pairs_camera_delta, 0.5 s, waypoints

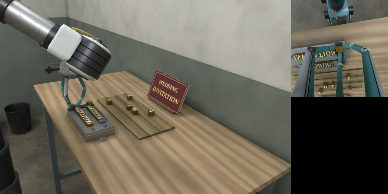R -321 36 1068, -4 92 40, 10 -39 92, 23, tips 0 -18 199, 17 8 200, -14 10 199. Base. Camera 529, 3 -92 -40

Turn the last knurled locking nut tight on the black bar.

position x=+0 y=-10 z=-5 rotation rx=+0.2 ry=-3.5 rz=-1.4 grip=+3 thumb thumb_x=+0 thumb_y=-1 thumb_z=-1 index index_x=+0 index_y=+0 index_z=-1 middle middle_x=-1 middle_y=+1 middle_z=+0 | base forward=+0 left=+0 turn_left=+0.0
